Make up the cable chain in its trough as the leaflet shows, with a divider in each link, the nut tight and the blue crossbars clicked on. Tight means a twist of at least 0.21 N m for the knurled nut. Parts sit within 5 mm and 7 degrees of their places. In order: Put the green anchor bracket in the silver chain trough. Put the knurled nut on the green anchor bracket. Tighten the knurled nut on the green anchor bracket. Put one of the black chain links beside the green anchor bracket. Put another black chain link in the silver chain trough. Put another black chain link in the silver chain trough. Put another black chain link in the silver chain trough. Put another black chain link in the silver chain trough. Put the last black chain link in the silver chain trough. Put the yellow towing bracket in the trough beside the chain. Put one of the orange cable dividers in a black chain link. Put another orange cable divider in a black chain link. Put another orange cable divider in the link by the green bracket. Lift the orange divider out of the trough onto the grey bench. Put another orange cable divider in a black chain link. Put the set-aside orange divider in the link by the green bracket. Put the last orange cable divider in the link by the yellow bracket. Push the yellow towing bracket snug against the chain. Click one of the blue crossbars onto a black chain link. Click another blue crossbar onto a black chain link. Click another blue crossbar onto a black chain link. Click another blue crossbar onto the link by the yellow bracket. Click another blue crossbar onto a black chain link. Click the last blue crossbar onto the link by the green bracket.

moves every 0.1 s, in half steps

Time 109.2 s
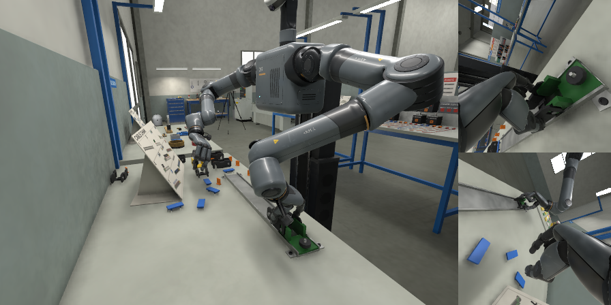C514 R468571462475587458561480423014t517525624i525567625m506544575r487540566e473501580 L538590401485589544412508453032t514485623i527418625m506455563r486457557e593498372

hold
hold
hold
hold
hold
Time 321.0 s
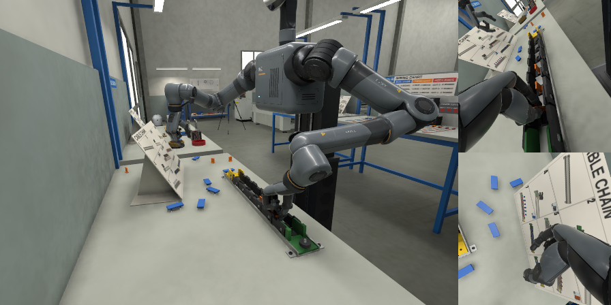C514 R447554512536581546448558438025t517517623i526575625m506544575r487541566e483516583 L534591406495600499562502422000t516464623i524449625m506456566r487458559e628519414

L502488503
L504482502
L504472502
L504466502
L501462502
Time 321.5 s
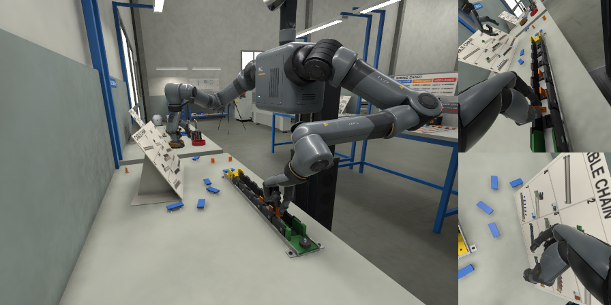C514 R447554512536581546448559438025t517517623i526575625m506544575r487541566e483516583 L535584407496600499562502422000t516464623i524449625m506455566r487458558e630517414

L500462500
L500474500
hold
hold
hold
L489500502500502500500
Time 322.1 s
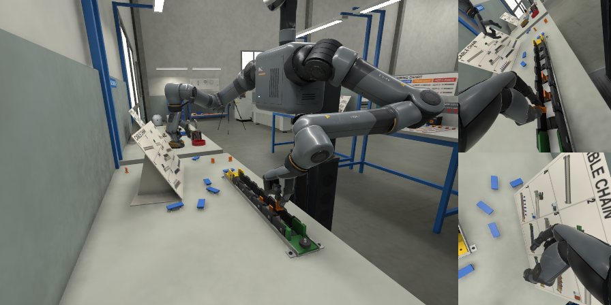C514 R447554512536581546448558438025t517517623i526575625m506544575r487541566e483516583 L535580407496600499562502422000t516464623i524449625m506455566r487458558e631515414

L478498503500504500500
L460498505500510500500e466526472
L445500508498514501500
L436502509498518501500
L434506509499520498500
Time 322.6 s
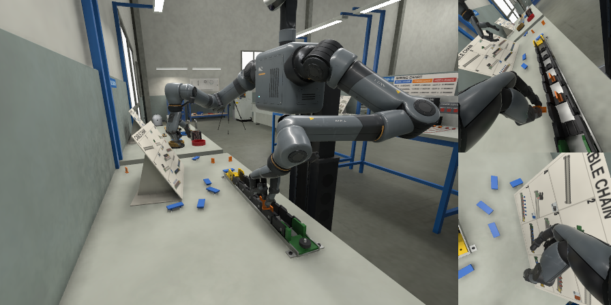C514 R447554512536581546448558438025t517517623i526575625m506544575r487541566e483516583 L523580409495600498553501415000t516464623i524449625m506455566r487458558e621521405

L436512509499522498500
L442518508498524501500
L458524506498524501500
L470526506498520501500t502495498
L481528503500512500500
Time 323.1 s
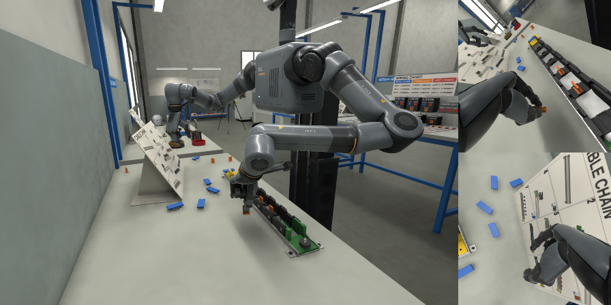C514 R447554512536581546448558438025t517517623i526575625m506544575r487541566e483516583 L510586411495600498534499406000t516464623i524449625m506455566r487458558e604527395

L489526502500506500500
L497520502
L500512500
hold
hold
